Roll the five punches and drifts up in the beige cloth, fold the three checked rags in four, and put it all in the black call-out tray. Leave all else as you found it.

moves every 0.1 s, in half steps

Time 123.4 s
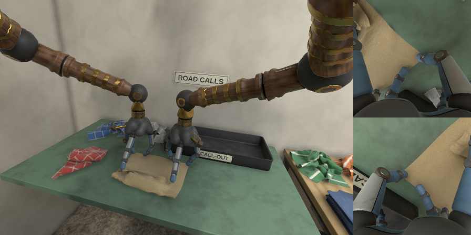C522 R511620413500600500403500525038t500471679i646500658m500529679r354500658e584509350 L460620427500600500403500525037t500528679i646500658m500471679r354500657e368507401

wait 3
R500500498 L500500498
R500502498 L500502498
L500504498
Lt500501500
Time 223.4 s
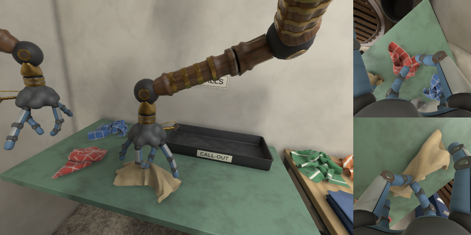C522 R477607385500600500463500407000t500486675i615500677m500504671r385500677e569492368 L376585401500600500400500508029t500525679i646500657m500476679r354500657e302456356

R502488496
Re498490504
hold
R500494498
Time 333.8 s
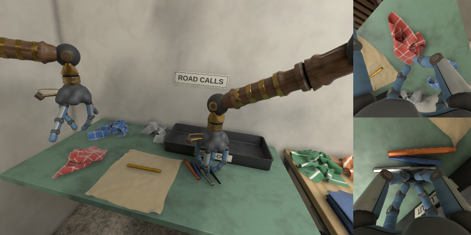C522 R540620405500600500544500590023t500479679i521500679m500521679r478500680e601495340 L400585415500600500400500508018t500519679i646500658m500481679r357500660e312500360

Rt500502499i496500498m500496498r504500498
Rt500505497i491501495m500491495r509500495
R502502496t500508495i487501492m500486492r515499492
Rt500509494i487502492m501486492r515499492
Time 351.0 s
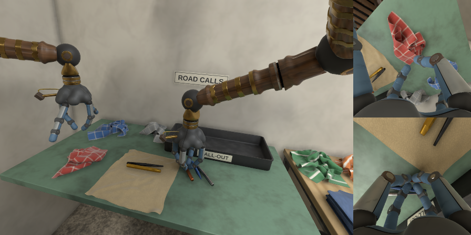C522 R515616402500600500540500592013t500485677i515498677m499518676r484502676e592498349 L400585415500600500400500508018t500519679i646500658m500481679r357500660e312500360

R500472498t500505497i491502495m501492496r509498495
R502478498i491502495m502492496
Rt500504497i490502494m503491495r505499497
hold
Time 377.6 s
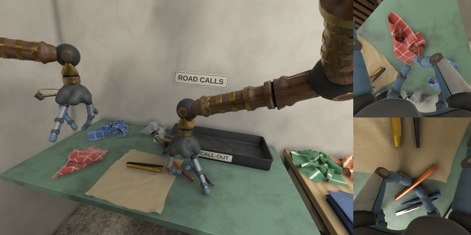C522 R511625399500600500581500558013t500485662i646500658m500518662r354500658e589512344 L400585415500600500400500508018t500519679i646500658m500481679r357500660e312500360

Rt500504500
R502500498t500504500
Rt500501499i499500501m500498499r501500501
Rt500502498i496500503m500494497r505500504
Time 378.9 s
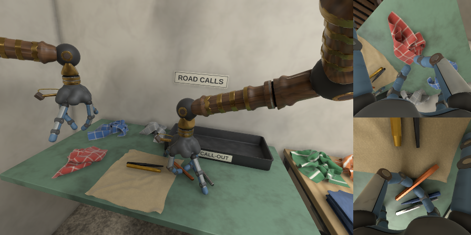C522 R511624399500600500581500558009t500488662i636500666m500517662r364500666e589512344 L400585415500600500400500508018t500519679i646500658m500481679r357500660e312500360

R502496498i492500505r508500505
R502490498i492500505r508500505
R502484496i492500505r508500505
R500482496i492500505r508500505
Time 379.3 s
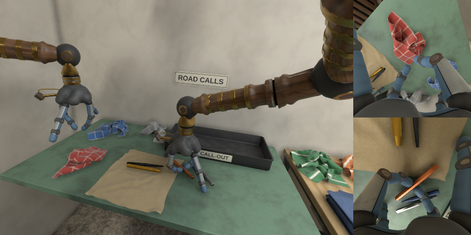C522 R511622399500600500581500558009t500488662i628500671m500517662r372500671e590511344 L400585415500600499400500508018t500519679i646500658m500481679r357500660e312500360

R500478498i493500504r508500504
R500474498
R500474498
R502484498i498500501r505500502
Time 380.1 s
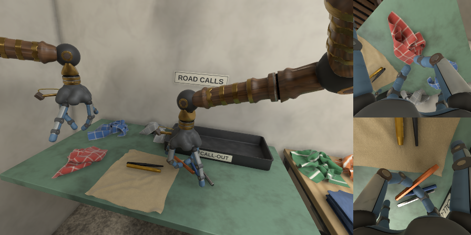C522 R511617399500600500581500558009t500488662i620500675m500517662r383500676e591508344 L400585415500600500400500508018t500519679i646500658m500481679r357500660e312500360

R494498496500496500500
R484496495500490500500
R472492494500486500500
R466490494500482500500
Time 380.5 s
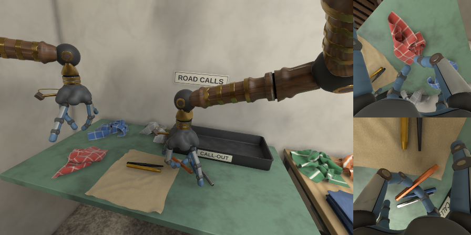C522 R509617399500600500578500562009t500488662i620500675m500517662r383500676e589508346 L400585415500600500400500508018t500519679i646500658m500481679r357500660e312500360

R462492492500478500500e476492527
R460494492500478502500e474492529
R462494494500478502500
R464494492500480500500
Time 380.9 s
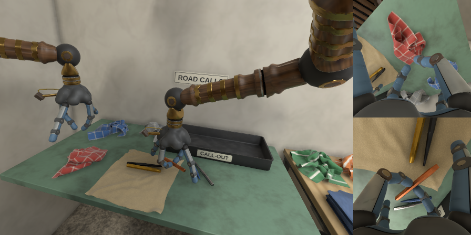C522 R500615398500600500568500574009t500488662i620500675m500517662r383500677e584506351 L400585415500600500400500508018t500519679i646500658m500481679r357500660e312500360

R462494492500480500500
R462496494500478500500
R460498494500478500500
R458498494500480502500e466496526
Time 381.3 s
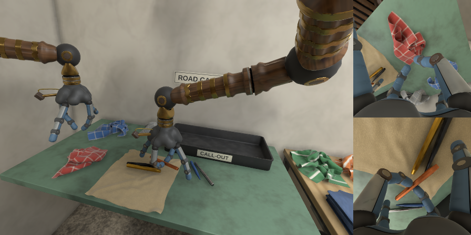C522 R490615397500600500553500585009t500488662i620500675m500517662r383500677e578506356 L400585415500600500400500508018t500519679i646500658m500481679r357500660e312500360

R456500492500480502500
R456500494500480500500
R454500493500482500500
R456500494502480500500
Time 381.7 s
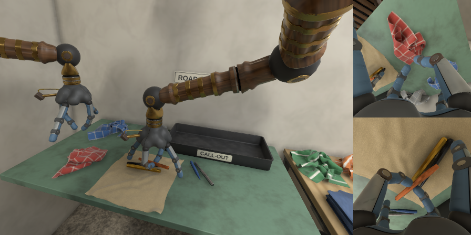C522 R480615395500600499539501592009t500488662i620500675m500517662r383500677e571506361 L400585415500600500400500508018t500519679i646500658m500481679r357500660e312500360

R460502494502480502500e465498522
R466504494500480502500
R474508497500482500500
R480512497500486500500
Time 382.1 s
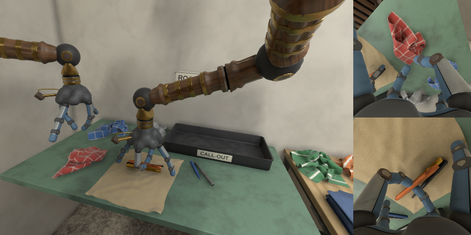C522 R473616395500600499526501596009t500488662i620500675m500517662r383500677e564506365 L400585415500600500400500508018t500519679i646500658m500481679r357500660e312500360

R490516497
R496516498
R500510498
hold
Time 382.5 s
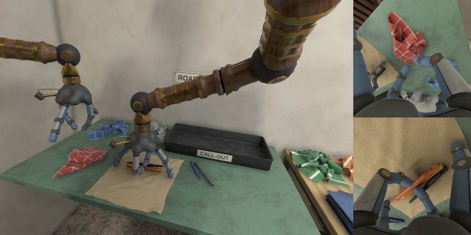C522 R470620395500600499522501598009t500488662i620500675m500517662r383500677e561508366 L400585415500600500400500508018t500519679i646500658m500481679r357500660e312500360

hold
hold
Rt500501499m500497499
Rt500501500m500499500
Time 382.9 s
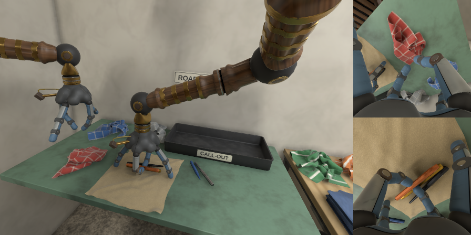C522 R471620395500600499522501598010t500488662i620500675m500517662r383500677e561508365 L400585415500600500400500508018t500519679i646500658m500481679r357500660e312500360

Rt500499500m500501500
Rt500498500m500502499
Rt500490500i511500493m500508500r487500493
R500500498t500490501i515500490m500506501r480500489
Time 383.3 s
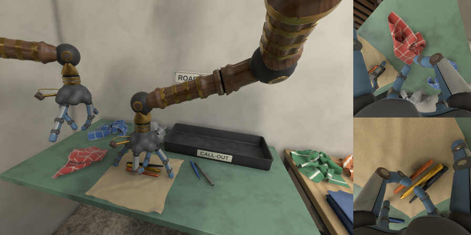C522 R471620395500600499522501598019t500483662i625500673m500521662r378500674e562508365 L400585415500600500400500508018t500519679i646500658m500481679r357500660e312500360

Ri516500490m500503501r480500488
Ri515500489r483500488
Rt500499500i512500491r489500491
Rr492500493
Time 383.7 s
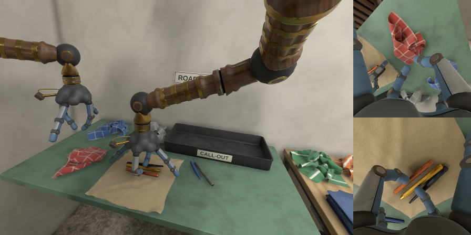C522 R470620395500600499522501598025t500478663i641500662m500523663r359500662e561508365 L400585415500600500400500508018t500519679i646500658m500481679r357500660e312500360

hold
Ri501500499
Ri501500499r499500499
R502496498t500494500m500506500
R502494498t500493500m500507500r499500500
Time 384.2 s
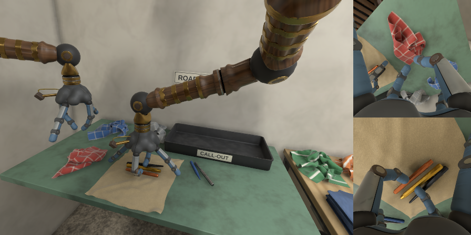C522 R470620395500600499522501598030t500475663i644500659m500525663r355500658e561508365 L400585415500600500400500508018t500519679i646500658m500481679r357500660e312500360

R502490498
R502486498502498500500
R504484498
R506484500
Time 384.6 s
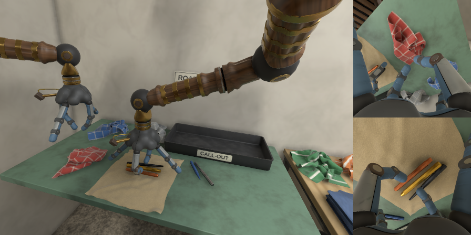C522 R471617395500600500521500598039t500471663i644500659m500529663r354500657e563507366 L400585415500600500400500508018t500519679i646500658m500481679r357500660e312500360

R508486500t500495501m500505501
R508488500t500492506m500511509e502488504
R510488501t500485515m500516516
R514490503t500484514m500516514
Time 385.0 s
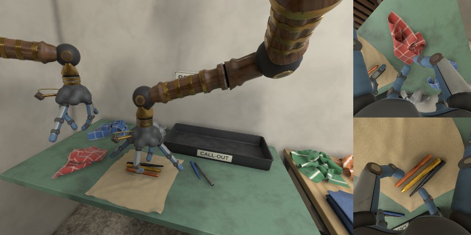C522 R473615396500600500521500598064t500459673i644500659m500542675r354500658e564504366 L400585415500600500400500508018t500519679i646500658m500481679r357500660e312500360

R516494505500498500500
R514494505t500494503m500505502
R514496505t500498500
R514496505
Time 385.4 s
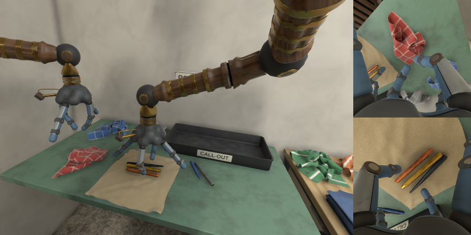C522 R476614397500600500520500598079t500450679i644500659m500549679r354500658e566503365 L400585415500600500400500508018t500519679i646500658m500481679r357500660e312500360

R514498505
R516498505500498500500
R514498505
R510498505
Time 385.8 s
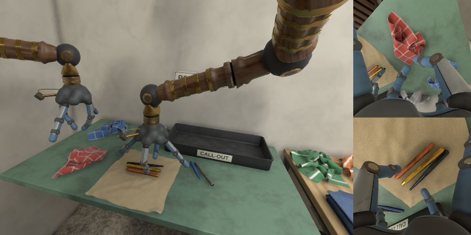C522 R478614399500600500519500598079t500450679i644500659m500550679r354500658e568502365 L400585415500600500400500508018t500519679i646500658m500481679r357500660e312500360

R506498500
R504498498
hold
hold
R496500498
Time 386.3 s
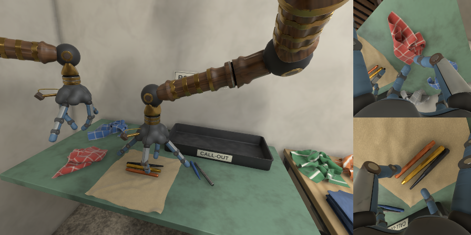C522 R479614399500600500520500598079t500450679i644500659m500550679r354500658e569502364 L400585415500600500400500508018t500519679i646500658m500481679r357500660e312500360

R490500497
R484502497
R480506495e479504509
R480508495e477504511
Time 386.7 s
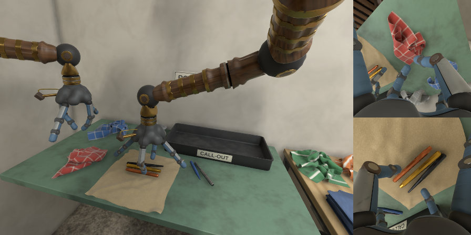C522 R475615399500600500520500598079t500450679i644500659m500550679r354500658e566503366 L400585415500600500400500508018t500519679i646500658m500481679r357500660e312500360

R482510497
R486516497
R492520498
R498516496
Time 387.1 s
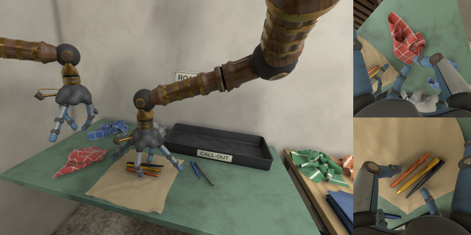C522 R472619399500600500520500598079t500450679i644500659m500550679r354500658e562506366 L400585415500600500400500508018t500519679i646500658m500481679r357500660e312500360

R500510498
hold
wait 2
Rt500501500
Rt500503500i500500499m500495499r502500501
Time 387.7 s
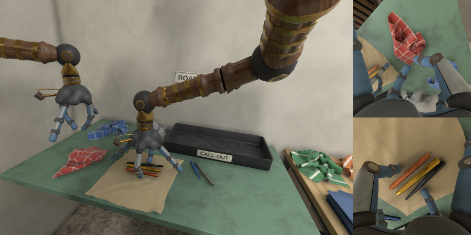C522 R472620399500600500520500598079t500451679i644500659m500550679r354500658e562507366 L400585415500600500400500508018t500519679i646500658m500481679r357500660e312500360

Rt500501500i502500498m500498500r500500499
Rt500501500i502500498m500498500r500500499
Rt500504499i501500499m500495499r503500503
Rt500501500i503500497m500499500r499500500
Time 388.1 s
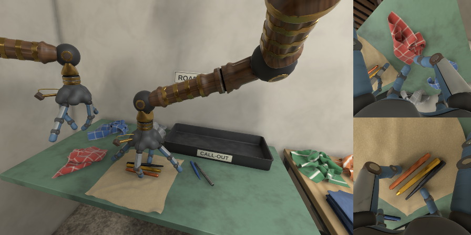C522 R472620399500600500520500598072t500454678i642500661m500545678r356500659e562507366 L400585415500600500400500508018t500519679i646500658m500481679r357500660e312500360

Rt500503500i501500499m500495499r501500502
Rt500500501i505500496m500501501r498500498
Rt500502500m500499500r499500499
Rt500504498i502500498m500495498r502500501
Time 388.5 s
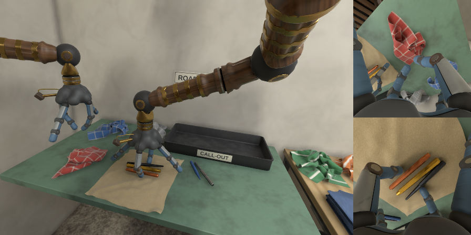C522 R472620399500600500520500598069t500455679i645500659m500544678r354500658e562507366 L400585415500600500400500508018t500519679i646500658m500481679r357500660e312500360

Rt500501500i502500498m500499500r499500499
Rt500503499i498500501m500496499r503500502
Rt500502499i494500505m500497499r506500505
Ri492500506r508500506
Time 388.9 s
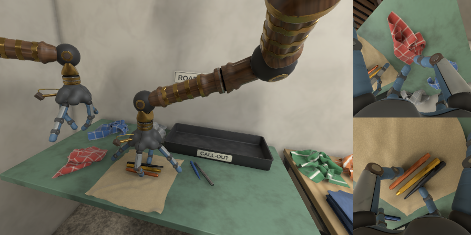C522 R472620399500600500520500598062t500459677i641500661m500540677r359500661e562507366 L400585415500600500400500508018t500519679i646500658m500481679r357500660e312500360

Ri492500506r508500506
Ri492500506m500499499r508500506
Ri492500505m500499499r506500505
Ri493500505r506500504
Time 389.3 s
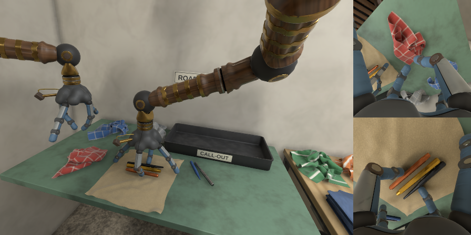C522 R472620399500600500520500598060t500460676i631500668m500539676r367500668e562507366 L400585415500600500400500508018t500519679i646500658m500481679r357500660e312500360

Ri494500503r506500504
Ri497500502
Rt500500499i498500501r503500502
Ri499500501
hold
Rm500499499
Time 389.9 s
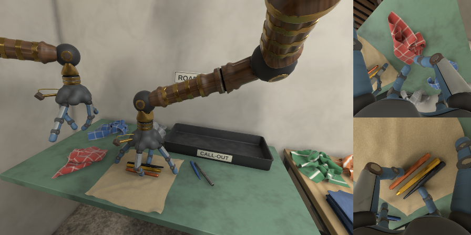C522 R472620399500600500520500598059t500460676i627500672m500538675r373500671e562507366 L400585415500600500400500508018t500519679i646500658m500481679r357500660e312500360

Rt500501500
Rr501500500
hold
Rt500500499
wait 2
Rm500500499
Rt500499498i519500486m500503498r480500486
Rt500499500i517500488m500501500r482500488
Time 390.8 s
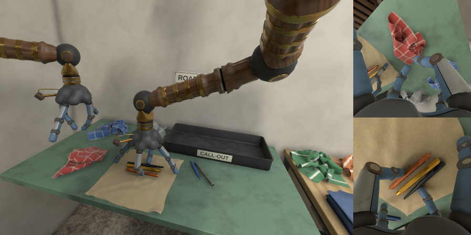C522 R472620399500600500520500598059t500460674i635500666m500538673r365500666e562507366 L400585415500600500400500508018t500519679i646500658m500481679r357500660e312500360

Rt500501499i508500495m500499499r492500495
Rt500498501i507500494m500502501r494500495
Rt500501499i501500499m500498498r499500499
Rt500502499i497500502r502500502
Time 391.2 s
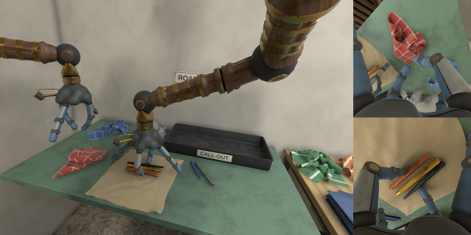C522 R472620399500600500520500598059t500460674i643500660m500538673r357500660e562507366 L400585415500600500400500508018t500519679i646500658m500481679r357500660e312500360

Ri492500506r506500505
Rt500500498i504500497m500502498r497500497
Rt500499500i506500496m500501500r495500496
Rt500501499i500499500m500498498r499500499
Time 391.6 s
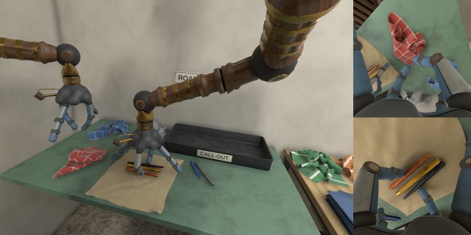C522 R472620399500600500520500598058t500461672i645500659m500538671r356500659e562507366 L400585415500600500400500508018t500519679i646500658m500481679r357500660e312500360

Rt500499499i502500498m500501500r497500497
Rt500503495m500499496
Rt500502497i506500495m500499499r499500499
Rt500501498i505500495m500500498r498500498
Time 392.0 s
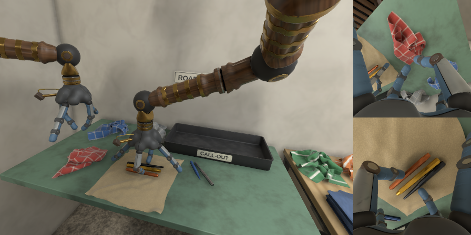C522 R472620399500600500520500598054t500463669i643500661m500537669r355500659e562507366 L400585415500600500400500508018t500519679i646500658m500481679r357500660e312500360

Rt500500501m500499500r499500500
Rt500502500i499500500m500497498r504500504
Rt500500499i504500497m500501500r499500500
Rt500502498i504500497m500497498r503500502
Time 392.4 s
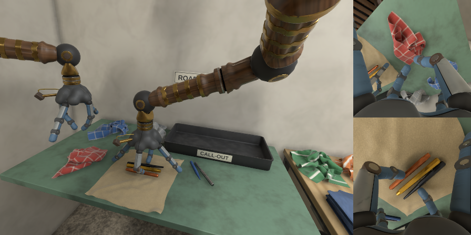C522 R472620399500600500520500598052t500464668i640500663m500536668r356500659e562507366 L400585415500600500400500508018t500519679i646500658m500481679r357500660e312500360

Rt500500498i507500494m500500498r498500498
Rt500502497m500501500
Rt500502498i500500499m500498499r497500497
Rt500500498i501500499m500499497r496500496
